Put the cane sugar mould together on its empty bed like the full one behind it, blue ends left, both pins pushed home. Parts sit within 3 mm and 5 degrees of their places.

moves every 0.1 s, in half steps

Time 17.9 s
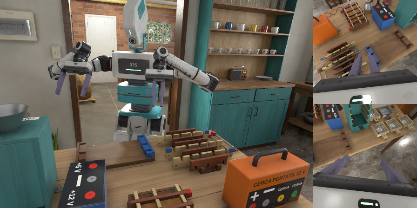C518 R394567478488582444402500521128e346550547 L503570453499582443400500502025e571549500

L528516487500466500500e499468497
L529516488500464500500e498466496
L529518488500464500500e498468496
L528518487500464500500e496468495
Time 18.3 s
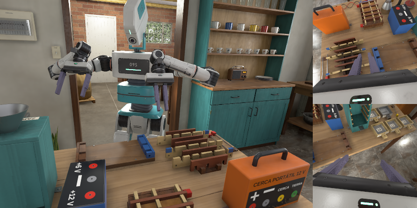C518 R394567478488582444402500521128e346550547 L510574450515582444403500474025e571542499

L528518487500464500500e493470493
L527516489500464500500e489468495
L528516490500464500500e487468494
L527516492500466500500e489472495
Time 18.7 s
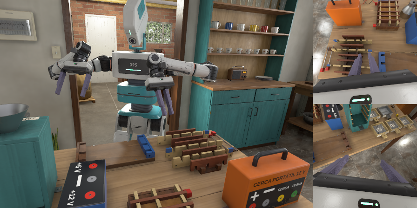C518 R394567478488582444402500521128e346550547 L516578448530582451415500448025e569535498

L526518491500466500500e489470495
L527518489500464500500e484468494
L526516491500464500500e480466494
L524516492500466500500e482470495
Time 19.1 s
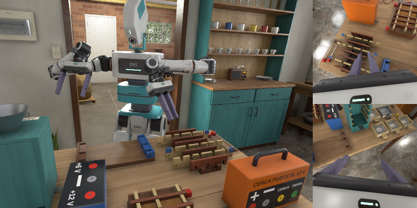C518 R394567478488582444402500521128e346550547 L522581446542582461432500426025e565528496

L527518492500466500500e483472496
L527518492500464500500e477472494
L524516492500464500500e477476494
L524516492500464500500e474474495
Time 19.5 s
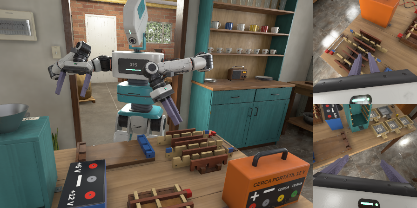C518 R394567478488582444402500521128e346550547 L528585444552582474455500411025e560522495

L524518492500464500500e474476495
L524518492500466500500e478492493
L524518492500466500500
L522518493500464500500
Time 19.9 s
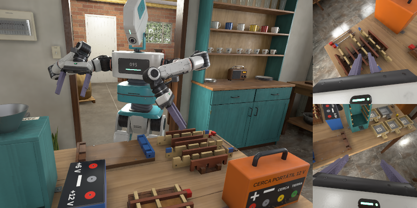C518 R394567478488582444402500521128e346550547 L534589442557582490482500402025e555521493

L522516493498464499500
L522516493498466499500
L523518494500466500500
L522518493500464500500
